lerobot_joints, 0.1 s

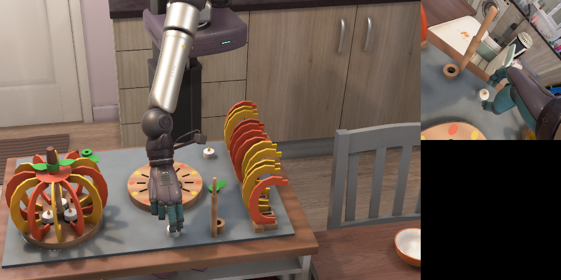R joints 20 72 -15 60 -117 -23 116, 707 -278 57, 0 0 -100, 99 -16 0, 43, tips 15 18 124, 24 76 125, 7 76 125, -10 40 66, -22 39 60. Torso joints 820. Base. Camera 1829 -634 1076, -77 31 -56, 37 93 1
{"j1.pos": 20.1, "j2.pos": 71.5, "j3.pos": -14.5, "j4.pos": 59.6, "j5.pos": -117.5, "j6.pos": -23.1, "j7.pos": 115.7, "grip.pos": 45, "thumb_x.pos": 14.8, "thumb_y.pos": 18.0, "thumb_z.pos": 124.4, "index_x.pos": 23.8, "index_y.pos": 75.9, "index_z.pos": 125.4, "middle_x.pos": 6.7, "middle_y.pos": 75.9, "middle_z.pos": 124.9, "ring_x.pos": -9.8, "ring_y.pos": 39.9, "ring_z.pos": 65.7, "little_x.pos": -21.5, "little_y.pos": 38.8, "little_z.pos": 59.5, "t1.pos": 820.5, "forward.pos": 0.0, "left.pos": 0.0, "turn_left.pos": 0.0}

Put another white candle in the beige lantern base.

{"j1.pos": 20.7, "j2.pos": 73.2, "j3.pos": -13.5, "j4.pos": 58.9, "j5.pos": -116.4, "j6.pos": -21.9, "j7.pos": 114.0, "grip.pos": 45, "thumb_x.pos": 14.8, "thumb_y.pos": 17.2, "thumb_z.pos": 124.4, "index_x.pos": 23.8, "index_y.pos": 76.5, "index_z.pos": 125.5, "middle_x.pos": 6.7, "middle_y.pos": 76.0, "middle_z.pos": 124.8, "ring_x.pos": -9.8, "ring_y.pos": 39.7, "ring_z.pos": 66.0, "little_x.pos": -21.5, "little_y.pos": 38.7, "little_z.pos": 59.7, "t1.pos": 820.5, "forward.pos": 0.0, "left.pos": 0.0, "turn_left.pos": 0.0}
